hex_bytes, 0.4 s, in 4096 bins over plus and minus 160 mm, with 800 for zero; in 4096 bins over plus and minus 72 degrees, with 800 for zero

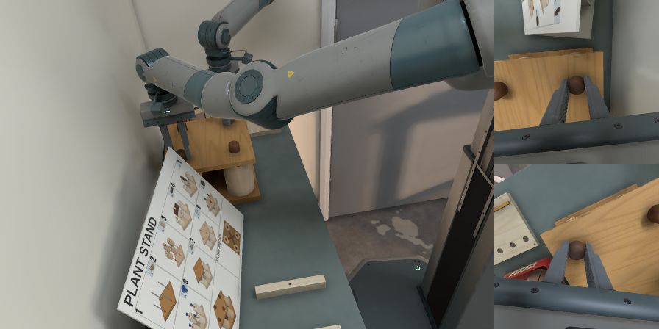R -124 593 963, 0 100 0, -44 0 -90, 28. L -253 592 798, 0 100 0, -98 0 -19, 29. Base. Camera 768, -7 63 77, 99 12 0

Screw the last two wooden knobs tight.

8008008007FE7FFD36FFF8017FF802800801D38FFF800800800
